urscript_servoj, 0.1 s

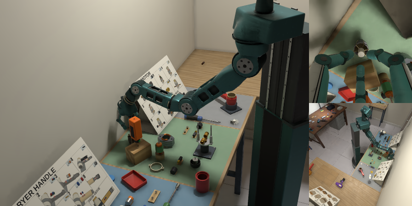R joints 55 39 64 12 -64 162, 427 -456 105, 0 0 -100, -78 62 0, 31, tips 0 -24 153, 20 12 153, -21 12 153. Torso joints 702. Base. Camera 878 966 1134, -33 -79 -52, -90 43 -8
servoj([0.9541, 0.6773, 1.1169, 0.2009, -1.1209, 2.8310])
rq_move(201)
set_thumb([0.000, -0.024, 0.153])
set_index([0.020, 0.012, 0.153])
set_middle([-0.021, 0.012, 0.153])
set_torso([0.702])
set_base([0.000, 0.000, 0.0000])

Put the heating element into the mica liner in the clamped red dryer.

servoj([0.9545, 0.6723, 1.0624, 0.2082, -1.0623, 2.8165])
set_index([0.021, 0.012, 0.153])
set_base([0.000, 0.000, -0.0005])
